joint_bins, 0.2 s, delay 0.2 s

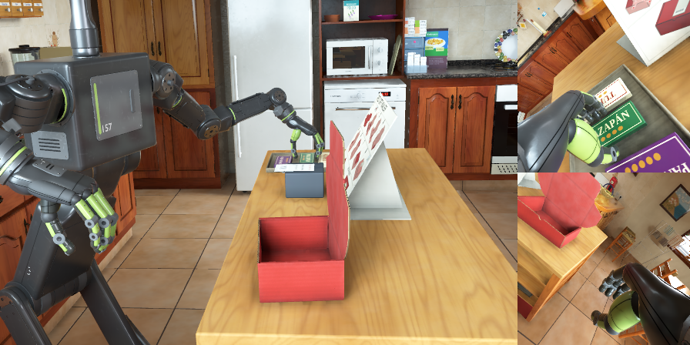R joints 58 100 -58 99 121 -51 -38, 415 -469 208, 12 8 -99, 86 49 15, 34, tips 15 23 124, 20 72 126, 4 72 126, -13 72 121, -27 74 109. L joints -11 55 59 57 60 -73 -43, 251 771 35, 0 -1 -100, -94 -35 0, 57, tips 15 -11 124, 21 -82 125, 3 -82 125, -13 -84 122, -28 -85 109. Torso joints 471. Base. Camera 1001 -1050 518, -44 86 -27, 89 45 -4

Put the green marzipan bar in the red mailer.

128 128 128 128 128 128 128 90 128 128 128 128 128 128 128 128 128 128 128 128 128 128 128 128 128 129 128 128 128 128 152 128 128 128 128 128 128 128 127 128 128 128 128 128 128 128 128 128 128 128
